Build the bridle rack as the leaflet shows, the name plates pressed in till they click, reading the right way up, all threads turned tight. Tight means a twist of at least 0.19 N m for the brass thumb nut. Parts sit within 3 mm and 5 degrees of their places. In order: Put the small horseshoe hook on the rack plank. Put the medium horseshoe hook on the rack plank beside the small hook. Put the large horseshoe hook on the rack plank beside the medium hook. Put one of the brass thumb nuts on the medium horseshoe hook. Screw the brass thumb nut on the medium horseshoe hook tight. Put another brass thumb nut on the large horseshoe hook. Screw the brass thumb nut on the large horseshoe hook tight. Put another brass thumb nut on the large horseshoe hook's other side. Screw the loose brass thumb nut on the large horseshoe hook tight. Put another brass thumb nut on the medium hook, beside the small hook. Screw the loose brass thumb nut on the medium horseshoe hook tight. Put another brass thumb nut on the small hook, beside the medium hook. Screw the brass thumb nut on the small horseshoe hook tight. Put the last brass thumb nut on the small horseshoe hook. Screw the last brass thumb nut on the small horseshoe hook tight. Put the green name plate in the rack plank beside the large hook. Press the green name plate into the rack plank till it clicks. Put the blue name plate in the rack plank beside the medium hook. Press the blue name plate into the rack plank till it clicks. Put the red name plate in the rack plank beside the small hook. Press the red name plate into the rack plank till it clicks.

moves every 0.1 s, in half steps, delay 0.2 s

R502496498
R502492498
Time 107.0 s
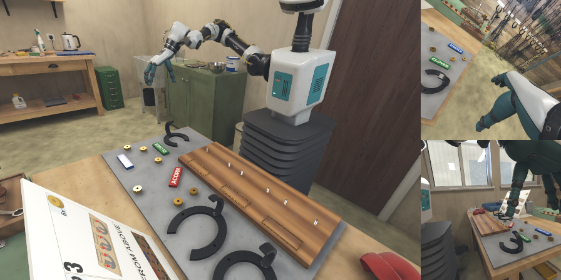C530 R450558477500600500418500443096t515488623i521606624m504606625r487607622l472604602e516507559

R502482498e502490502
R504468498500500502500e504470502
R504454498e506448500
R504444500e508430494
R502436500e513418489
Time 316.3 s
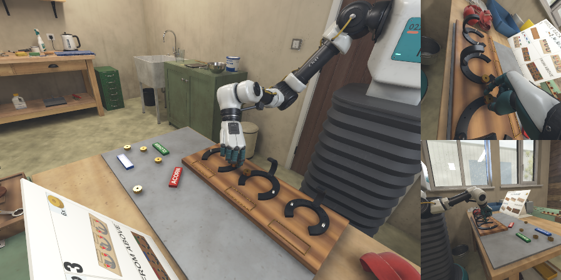C530 R527600386500600500511500401003t504533625i527558625m507545570r490541561l478541556e583562458

Rt511509497i494492497
Rt510510497i495490497
Rt509511497i498490497
Rt504499500i498501500
Rt502496500i499504500
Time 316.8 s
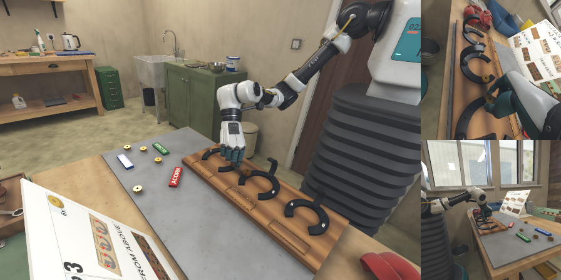C530 R527600386500600500511500401010t513529625i517563626m507545570r490541561l478541556e583562458

Rt500496499i500504499
Rt495498499i505502499
Rt488502500i511499500
Rt485506500i514495500
Rt488508500i511492500
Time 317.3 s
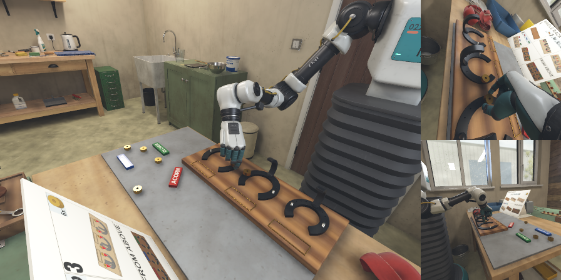C530 R527600386500600500511500401015t516525624i516566625m507545570r490541561l478541556e583562458

Rt496508500i504492500
Rt504509500i497490499
Rt508510499i494489498
Rt509507500i495492498
Rt509506499i495493497
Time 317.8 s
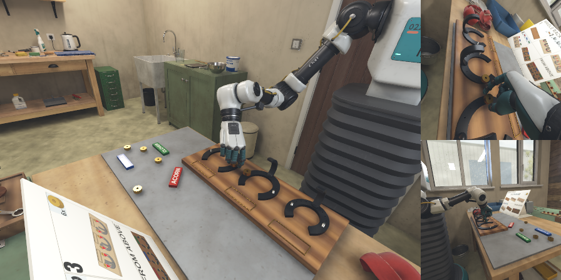C530 R527600386500600500511500401002t501534624i530557626m507545570r490541561l478541556e583562458

Rt510506499i495494497
Rt510506498i494494497
Rt511507498i494494497
Rt512507498i494493497
Rt512508497i494492496
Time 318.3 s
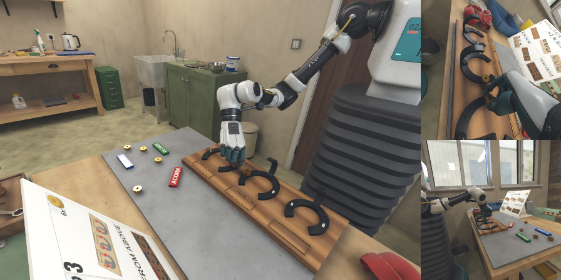C530 R527600386500600500511500401005t505532624i526559626m507545570r490541561l478541556e583562458

Rt511509497i495491497
Rt510510497
Rt506500500i497501500
Rt505497500i498504500
Rt503496500i498505500
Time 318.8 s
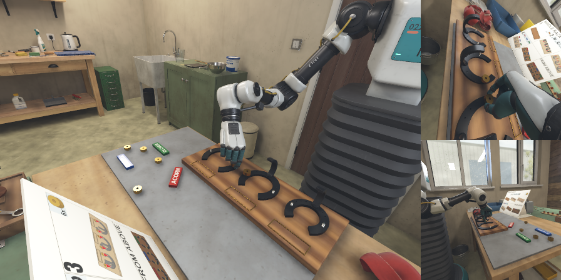C530 R527600386500600500511500401009t512529624i517562626m507545570r490541561l478541556e583562458

Rt498497500i502503500
Rt491500500i509500500
Rt486504500i514496500
Rt486507500i513493500
Rt493508500i507492499
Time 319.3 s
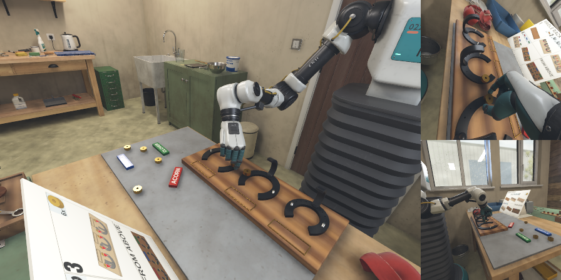C530 R527600386500600500511500401016t513525624i518567626m507545570r490541561l478541556e583562458

Rt501509499i499491498
Rt507511499i495490497
Rt508510499i494490498
Rt509506499i496494498
Rt509506499i495494498
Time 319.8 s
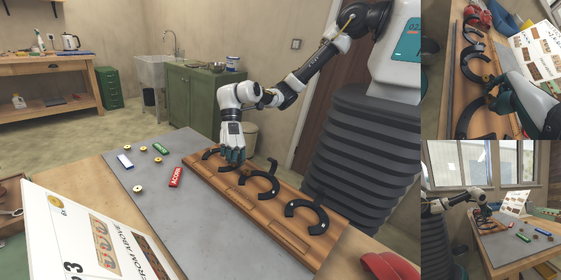C530 R527600386500600500511500401002t502534624i529556625m507545570r490541561l478541556e583562458

R502498498t510506499i495495497
Rt511506498i494494497
Rt512507498i494494497
Rt512508497i494493497
Rt511509497i494492497
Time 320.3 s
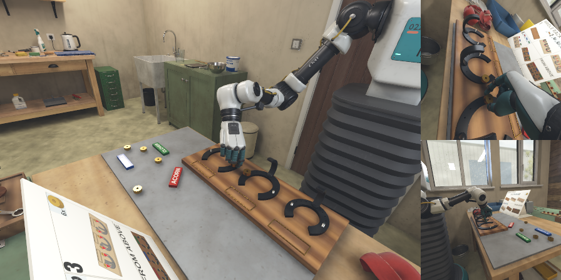C530 R527600386500600500511500401005t505532624i525558625m507545570r490541561l478541556e583562458

Rt511510497
Ri498491497
Rt505507498i499495498
Rt505500499i499501499
Rt504496500i498505500
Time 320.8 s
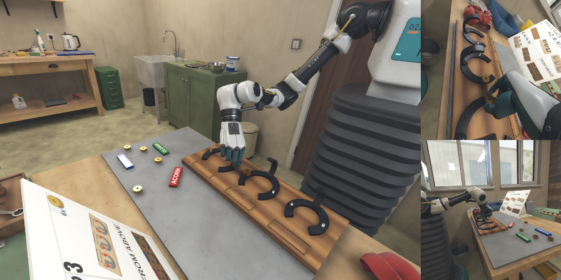C530 R527600385500600500511500401009t512529624i517561625m507545570r490541561l478541556e583562458

Ri499504500
Rt501498500
Rt499499500i501501500
Ri501501500
Rt500500501i499500500
Rt499501500i499501500m500500502r500500502l500500501
Rt499501500m499499504l500500502
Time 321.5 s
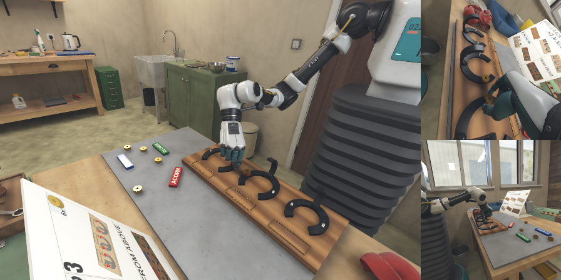C530 R527600386500600500511500401016t516525624i515567625m507545570r490541561l478541556e583562458

Ri500501500r500500502
Rt499505500i500495500r500499503l501498503
hold
Rr500499502
Rt500499500i500497500
Rt501504499i501495499
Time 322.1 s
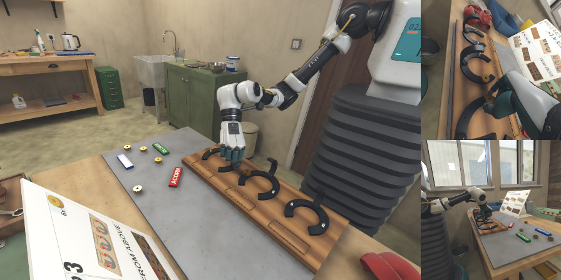C530 R527600386500600500511500401011t515528625i515564626m506544574r490540566l479539560e583562458

Rt501509497i502491497m500500497r500500497l500500498
Rt501510497l501500497
Rt501510498i501491498m500500497r500500497
Rm500500497r500500497l501501497
Rm500500497r500500497
Rm500500497l500500498
Rm500500497r500500497l500500498
hold
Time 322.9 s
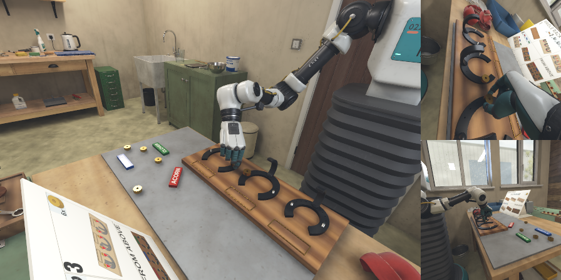C530 R527600386500600500511500401010t515529624i515563626m506544569r490540561l479540555e583562458

Rm500500497r500501497l500501498
hold
Rm500500497l500501498
hold
Rm500501498r500501499l500501499
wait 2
Rt501504499i501496499m500499502r500499501l500499501
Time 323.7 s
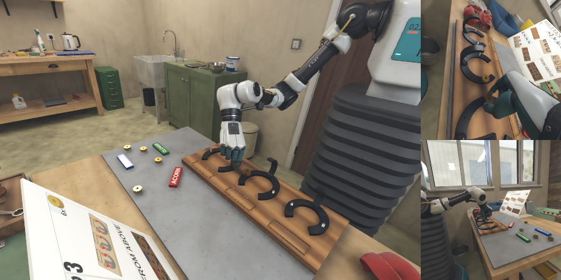C530 R527600386500600500511500401010t515529624i515563626m506545562r490542556l478541551e583562458

Rt500496500i500504500m500499503r500499502l500499502
Rt498495500i501505500m500499503r500499503
Rt493497500i506503500m500500503r500500503l501500502
Rt488502500i512498500l501500502
Rt486507500i514494500m500500502r500500502
Rt490508500i509492500
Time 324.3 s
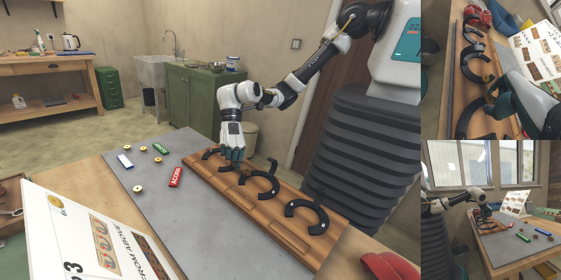C530 R527600386500600500511500401016t511524624i519567626m506544566r490541560l478540554e583562458

Rt498509500i502492499m500500501r500499502l500500501
Rt506510499i496490498m500500501
Rt509510499i494490497
Rt509506500i495493499m500500501
Ri495494498l500499501
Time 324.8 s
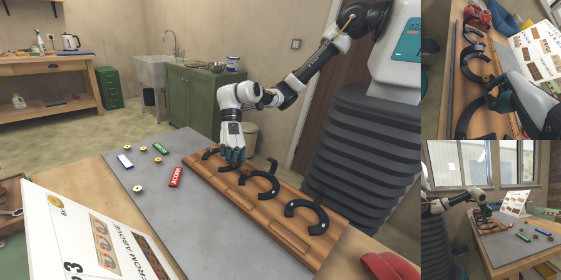C530 R527600386500600500511500401000t501535624i529556625m506544568r491540562l478540555e583562458

Rt509505499i495495497m500500501
Rt511505499i495495497r500500501
Rt512505498i494495497
Rt513505498i493494497
Rt514506498i494494497
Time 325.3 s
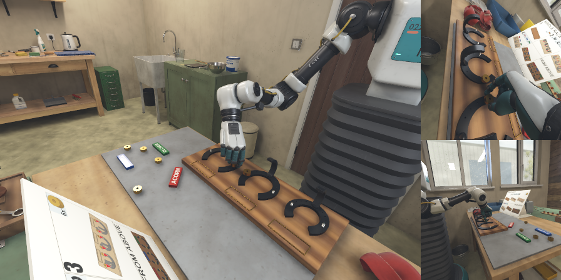C530 R527600386500600500511500401002t503533624i525558625m506544569r491540563l478539556e583562458

Rt514508499i495493498
Rt514509498
Rt510507499i498493498
Rt508501499i499498499
Rt507495500i499505500
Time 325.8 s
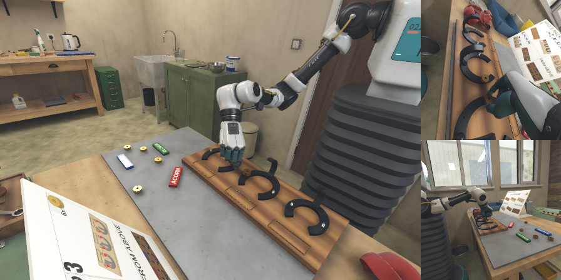C530 R526600385499600500511500401008t508530624i516562626m506544569r491540563l478539556e583562458

Rt507494500
Rt504496500
Ri500502500
Rt499499501
Rt499500500
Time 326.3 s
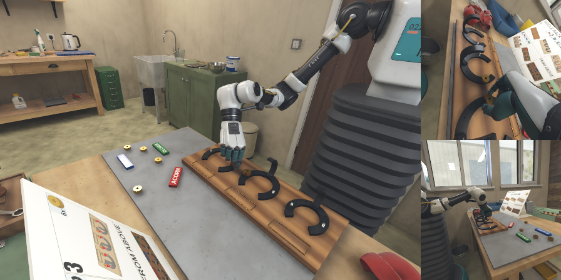C530 R527600386499600500511500401016t516524624i515566626m506544569r491540563l478539556e583562458

Rt500501500m500500501r500500501l500500501
Rt500501500i500501500m500500502r500500502l500500502
Rt499501500m500500502l501499502
Rm500500502l501500502
Rm500500502r499501501
R500498498500502498500m500500502
Rm500500502
hold
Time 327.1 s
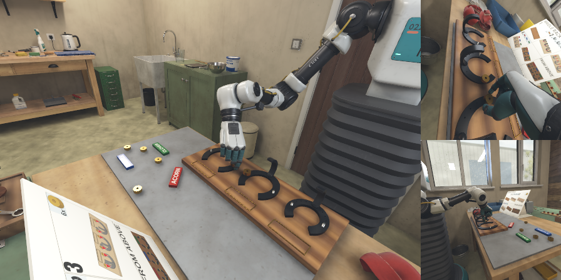C530 R527600386500600500511500401016t515525624i515568626m506544572r490540566l479539559e583562458

hold
Rt500505500i500493499
hold
Ri500494500
Rt500501500i500499500
Rt501511497i502490497m500500499r500500499l500500499
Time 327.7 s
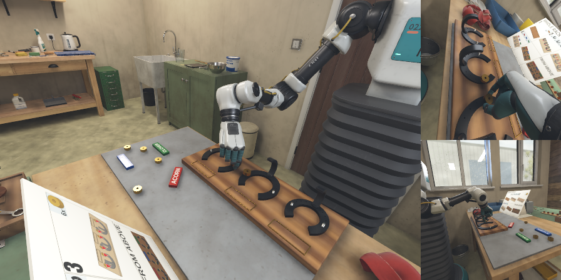C530 R526600385501600500510500401011t515527625i515563626m506544574r490540566l479539559e583562458

Rt502521493i503481492m500500497r500500497l500500497
R502498500500502500500t503527490i505475489
R502496500500516500500t502525491i504476490m500500497r500500497
R502496500500530502500t502526491m500500497r500500497l501501498
R502496500500540502500t502525491m500500497l501501498
R502496500500542502500m500500497r500500497l501501498
R500496500500542500500t505525491i504476490m500500497r500501497l500500498
